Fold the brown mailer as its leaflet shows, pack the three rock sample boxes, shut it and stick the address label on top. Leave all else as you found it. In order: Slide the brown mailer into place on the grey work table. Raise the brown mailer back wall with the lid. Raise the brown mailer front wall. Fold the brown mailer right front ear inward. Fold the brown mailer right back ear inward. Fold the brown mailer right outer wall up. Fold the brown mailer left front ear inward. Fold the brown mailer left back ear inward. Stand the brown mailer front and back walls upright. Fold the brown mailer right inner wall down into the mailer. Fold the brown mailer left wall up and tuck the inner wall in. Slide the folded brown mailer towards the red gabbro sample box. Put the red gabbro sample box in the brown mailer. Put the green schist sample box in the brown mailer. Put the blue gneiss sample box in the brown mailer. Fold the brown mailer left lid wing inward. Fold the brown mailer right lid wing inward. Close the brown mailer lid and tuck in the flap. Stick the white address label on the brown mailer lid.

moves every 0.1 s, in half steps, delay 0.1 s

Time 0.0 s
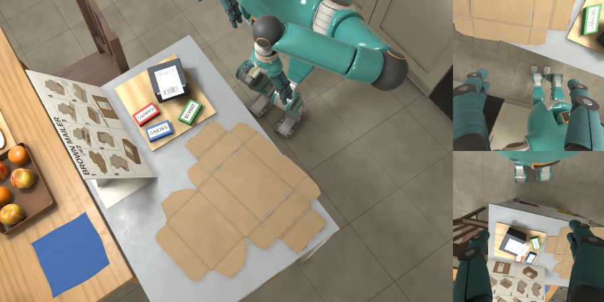C569 R476734453499600500576501435126t500425646i512574647m488574647e416697491 L511747395500600500423500564126t500575645i512426647m488426647e581708378

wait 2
B499503499
B499506498
B498508497
B497511497
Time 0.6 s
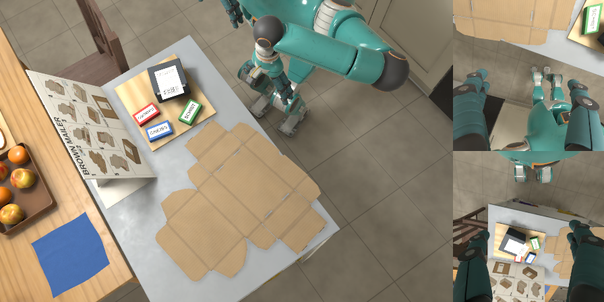C569 R477734452499600500576501435126t500425646i512574647m488574647e417697491 L512747394500600500424500565126t500575645i512426647m488426647e581708377

B497513496
B497516495
B496518494
B495521493
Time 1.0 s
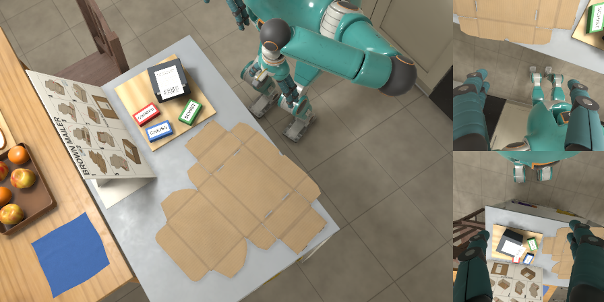C569 R482734450499600500575501434126t500425646i512574647m488574647e422697490 L516747391500600500425500566126t500575645i512426647m488426647e585708374

B494523493
B494525492
B494527491
B493529491
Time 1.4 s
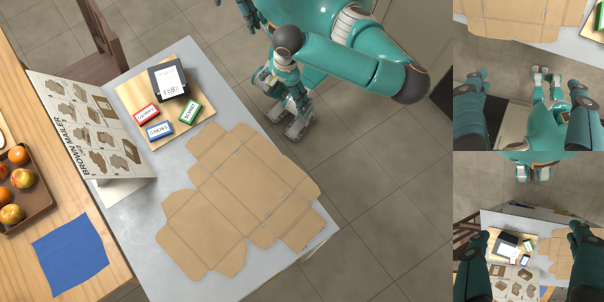C569 R491734446499600500573501432126t500425646i512574647m488574647e431697488 L523747387500600500426500567126t500575645i512426647m488426647e591708368

B493530490
B493532490
B492534489
B492535489
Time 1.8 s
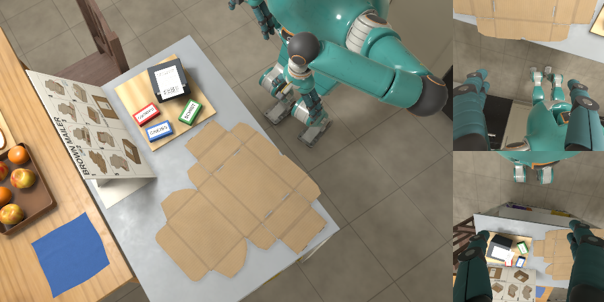C569 R501734441499600500571501430126t500425646i512574647m488574647e443697485 L532747381500600500428500570126t500575645i512426647m488426647e599708360

B492536488
B491537488
B491538488
B491539488
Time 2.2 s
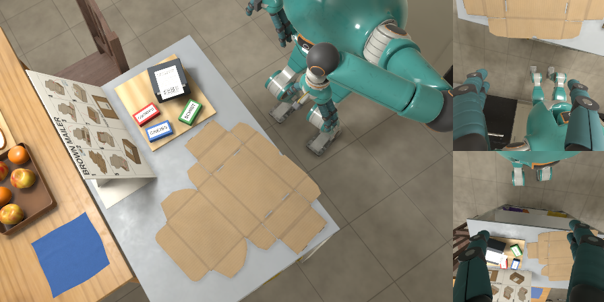C569 R514734435499600500569501427126t500425646i512574647m488574647e457697480 L542747373500600500431500572126t500575645i512426647m488426647e608708350

B491539487
B491539487
B491540487
B491540487
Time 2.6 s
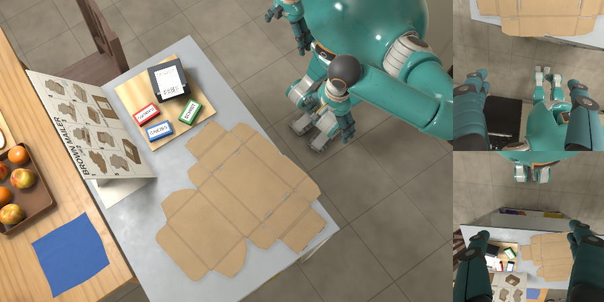C569 R527734427499600500566501425126t500425646i512574647m488574647e472697475 L552747365500600500434500575126t500575645i512426647m488426647e618708339

B491539488
B491539488
B491538488
B492537488
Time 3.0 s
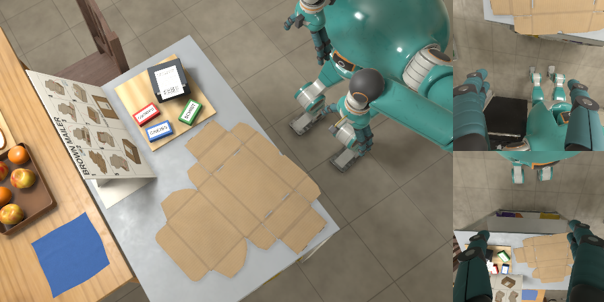C569 R540734419499600500563501422126t500425646i512574647m488574647e486697469 L563747356500600500437500577126t500575645i512426647m488426647e627708328

B492537488
B492536488
B492534489
B492532490
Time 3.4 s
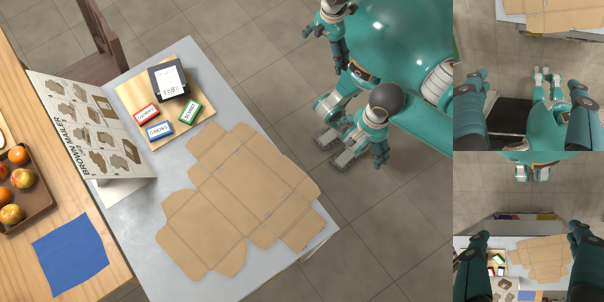C569 R551734411499600500560501420126t500425646i512574647m488574647e500697463 L572747347500600500439500580126t500575645i512426647m488426647e636708317

B493531490
B493530490
B494528491
B494525492
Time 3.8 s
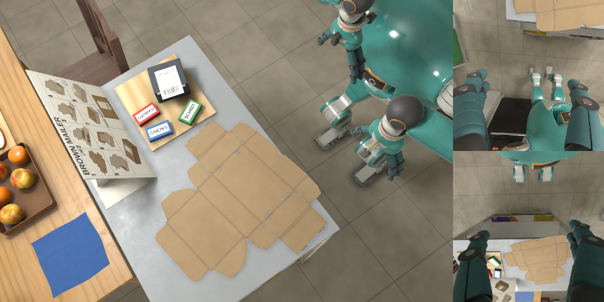C569 R561734404499600501558501418126t500425646i512574647m488574647e511697458 L580747340500600500442500581126t500575645i512426647m488426647e642708307

B494523493
B495521493
B496519494
B496516495
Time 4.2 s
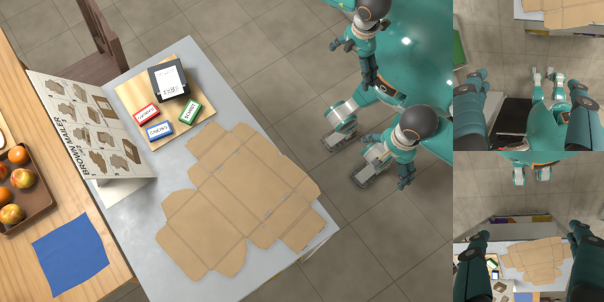C569 R568734399499600500556501417126t500425646i512574647m488574647e520697453 L585747334500600500444500583126t500575645i512426647m488426647e647708300

B497514496
B497511496
B498509497
B499506498
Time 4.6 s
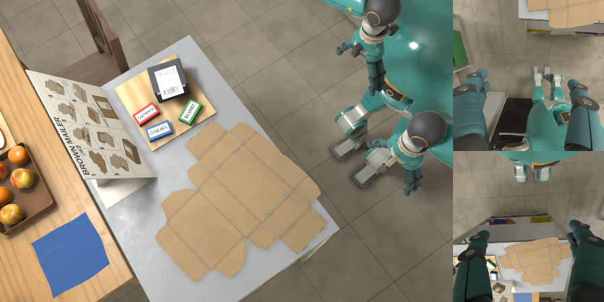C569 R571734396499600501555501416126t500425646i512574647m488574647e525697450 L588747331500600500445500583126t500575645i512426647m488426647e650708295

B499503499
hold
hold
hold
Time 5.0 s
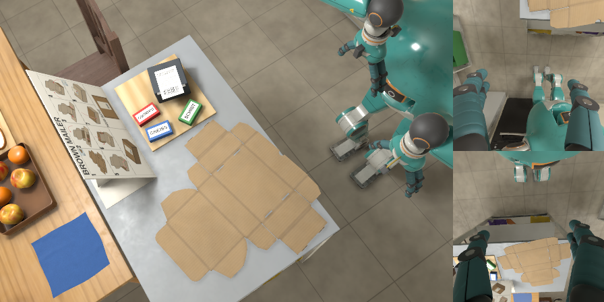C569 R572734395499600501555501416126t500425646i512574647m488574647e526697450 L589747330500600500445500583126t500575645i512426647m488426647e651708294

hold
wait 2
Lt500501500i500499500m500499500
Lt500507497i500493497m500493497
Lt500516490i500483491m500483491
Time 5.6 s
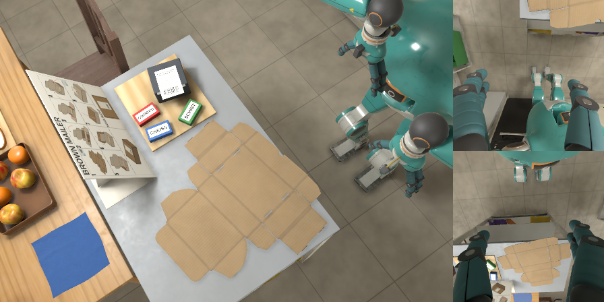C569 R572734395499600501555501416126t500425646i512574647m488574647e526697450 L589747330500600500445500583126t500576645i512425646m488425646e651708294

Lt500522483i500477485m500477485
Lt500521483i500479485m500479485
Lt500513488
hold
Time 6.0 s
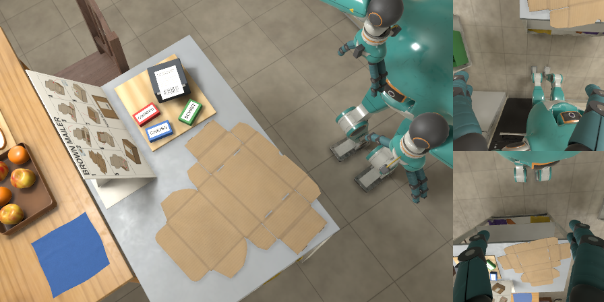C569 R572734395499600501555501416126t500425646i512574647m488574647e526697450 L589747330500600500445500583126t500599629i512402632m488402632e651708294

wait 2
Li500499499
R500500496498502499500
R497500490494506498500
R494502483491512494500
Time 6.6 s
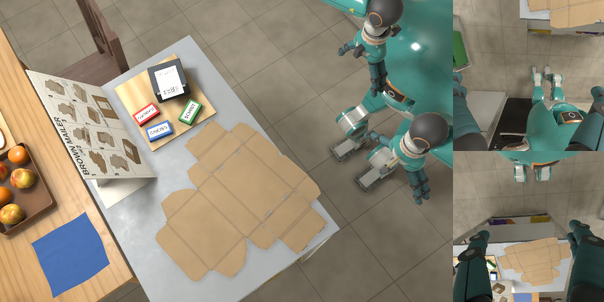C569 R572734395499600500554500416126t500425646i512574647m488574647e526697450 L589747330500600500445500583126t500601626i512399629m488399629e651708294

R491502473488516493500
R489500463482522491500
R484500455478528489500
R478498448475532488500e484522509
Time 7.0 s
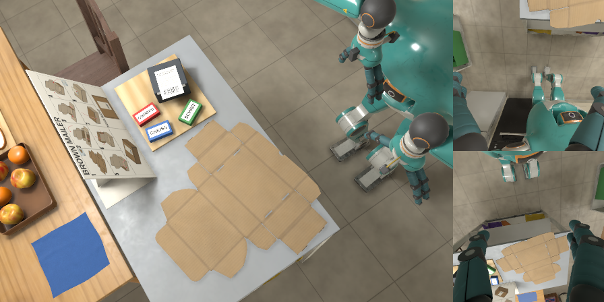C569 R571735389504599490543490410126t500425646i512574647m488574647e525699451 L589747330500600500445500583126t500601626i512399629m488399629e651708294

R472494441472536484500
R464490434469540481500
R455484430466542478500
R445480428460546476500
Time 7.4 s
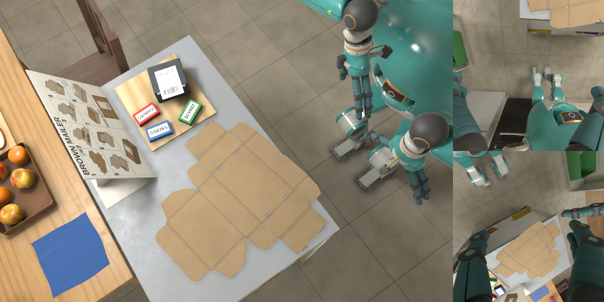C569 R565733376509594468515467407126t500425646i512574647m488574647e521704454 L589747330500600500445500583126t500601626i512399629m488399629e651708294

R435474427459548473500e478536522
R423468428455550471500
R409462431452552468500
R398456442451550467500
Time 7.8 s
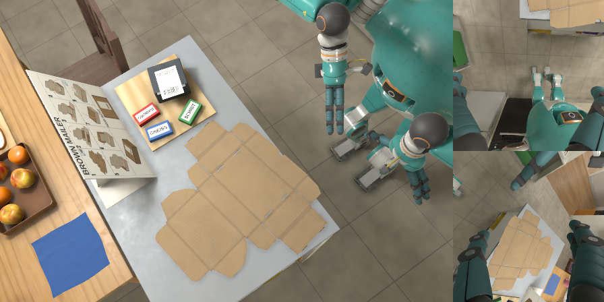C569 R550728359510578438474441423126t500425646i512574647m488574647e517711459 L589747330500600500445500583126t500601626i512399629m488399629e651708294

R387452453448548468500
R380448465446546468500
R377446479444540467500
R373446495443536471500
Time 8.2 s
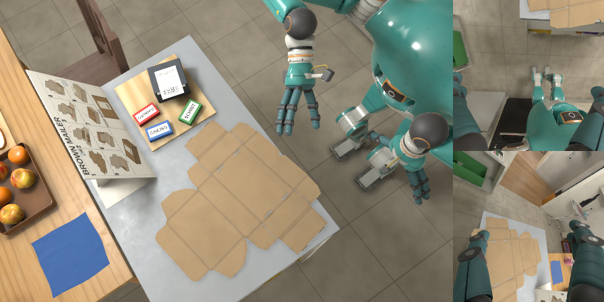C569 R526717347497547412437431465126t500425646i512574647m488574647e513719466 L589747330500600500445500583126t500601626i512399629m488399629e651708294

R374446512441530474500e494536547
R383446529442524479500e498532549
R395450542444516489500e499532545
R411452551449508499500e501530541
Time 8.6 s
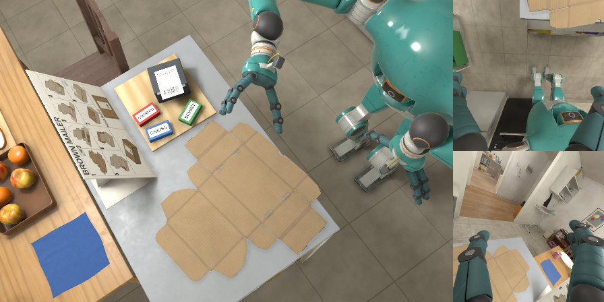C569 R498704349481508402420440511126t500425646i512574647m488574647e512727476 L589747330500600500445500583126t500601626i512399629m488399629e651708294

R434460553456502508500e502528538
R461470549467496519500e503526531
R484478541477492530500e503520525
R498488532487490538500e501518518
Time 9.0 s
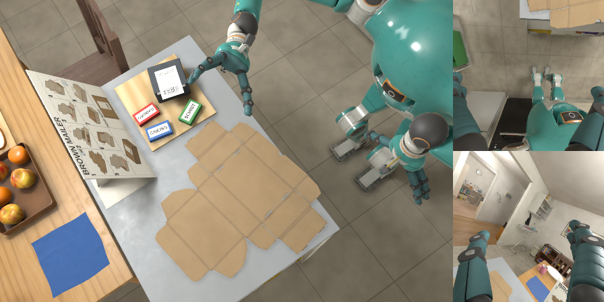C569 R484694360480475405424443531126t500425646i512574647m488574647e513732484 L589747330500600500445500583126t500601626i512399629m488399629e651708294

R510498523495490545500e500516511
R518514514502492548500e500512506
R520520508506494550500e500506504
R523528503512494552500e499508502
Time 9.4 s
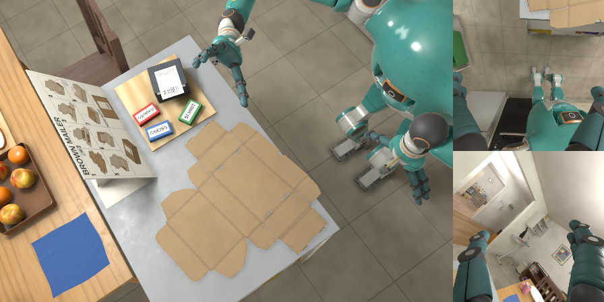C569 R485694365496467406443423529126t500425646i512574647m488574647e513735488 L589747330500600500445500583126t500601626i512399629m488399629e651708294

R519538501517494550500e498508499
R515544500517494548500e497508497
R512550498521494545500e498504495
R510552497524494542500e497504492
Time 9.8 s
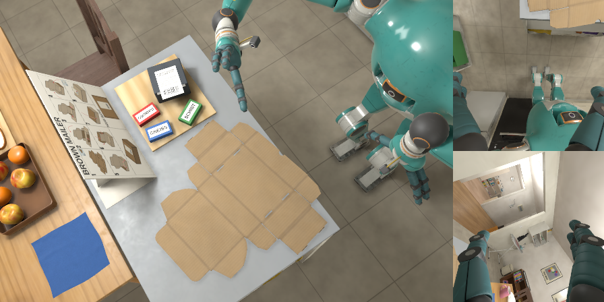C569 R490702366512479403475405518126t500425646i512574647m488574647e513737488 L589747330500600500445500583126t500601626i512399629m488399629e651708294

R506554500525492540500e497506492
R501552503525492536500e496506490
R497554503526494532500e494508487
R492552503529496529500e493508484
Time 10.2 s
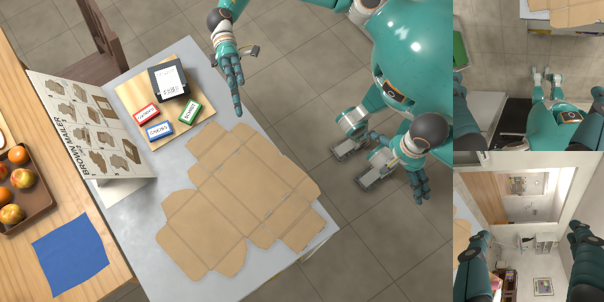C569 R492714366520502402504400499126t500425646i512574647m488574647e512739486 L589747330500600500445500583126t500601626i512399629m488399629e651708294

R489550506529496524500e494506483
R486546509529498520500e494508483 Le501502498
R480542512527500517500e495508481
R478538511526502515500e496506479
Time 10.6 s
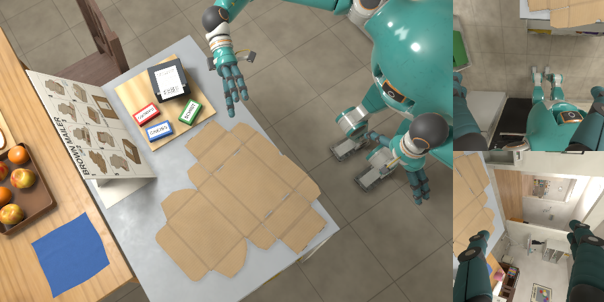C569 R489726368520526406523405478126t500425646i512574647m488574647e511741482 L589747330500600500445500583126t500601626i512399629m488399629e651708294

R478536513525504512500e495506481
R477530514524504510500e497508481
R477530514523506507500e496506483
R478526513520506504500e497504486 Le502500501
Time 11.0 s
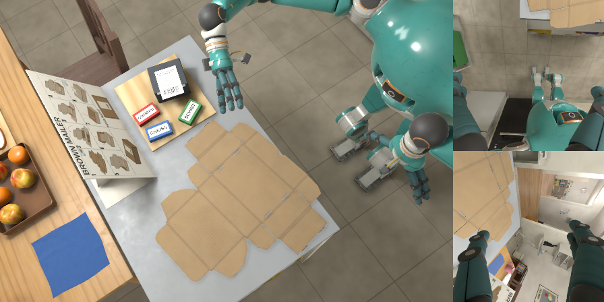C569 R484734371515546412531414460126t500425646i512574647m488574647e510742478 L589747330500600500445500583126t500601626i512399629m488399629e651708294

R480522513518506503500e499508487
R484512513514506503500e498504488
R485516511512506503500e499504493
R488512508510504502500e499502493
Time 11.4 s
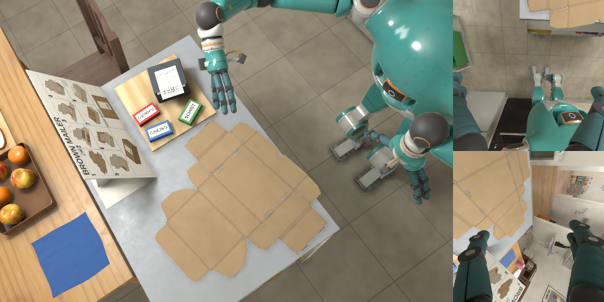C569 R480739374510557419531421448126t500425646i512574647m488574647e509743475 L589747330500600500445500584126t500601626i512399629m488399629e651707294

R493504506506504502500e498498495
R497504503e499504497
Re499502497
hold
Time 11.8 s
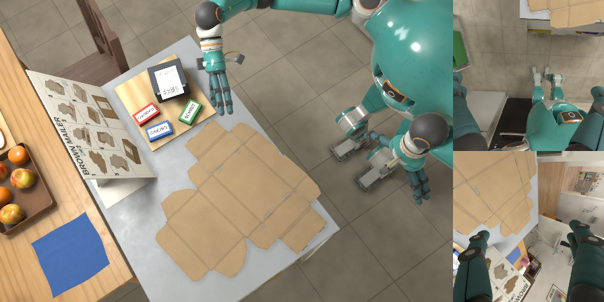C569 R478741375507561421530424443126t500425646i512574647m488574647e509744474 L589747330500600500445500583126t500601626i512399629m488399629e651708294

hold
hold
R493506495t500504500i500496500m500496500 L461514506497498503500t500498503i500502502m500502502
R488514493t500512500i500488500m500488500 L422530512495496507500t500498502
